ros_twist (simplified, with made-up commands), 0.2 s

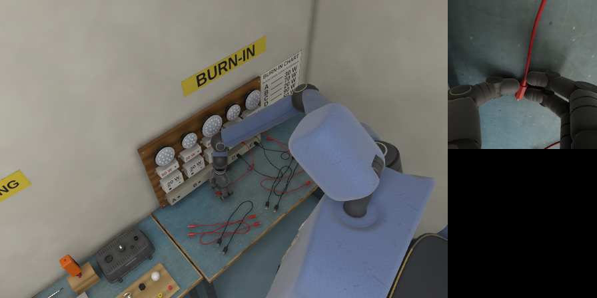R 734 -305 1, 5 10 -99, -99 15 -4, 8, tips 0 -16 157, 15 15 157, -15 14 160. Base. Camera 8 395 1424, 47 -50 -73, -78 -61 -8

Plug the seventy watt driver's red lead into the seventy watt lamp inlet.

twist: {linear: {x: -0.006, y: 0.001, z: 0.029}, angular: {x: 0.00, y: 0.00, z: 0.00}}
gripper: {position: 0.000}
thumb: {thumb_x: 0.000, thumb_y: 0.020, thumb_z: -0.010}
index: {index_x: 0.000, index_y: -0.018, index_z: -0.009}
middle: {middle_x: 0.000, middle_y: -0.018, middle_z: -0.011}
cmd_vel: {linear: {x: 0.000, y: 0.000}, angular: {z: 0.00}}
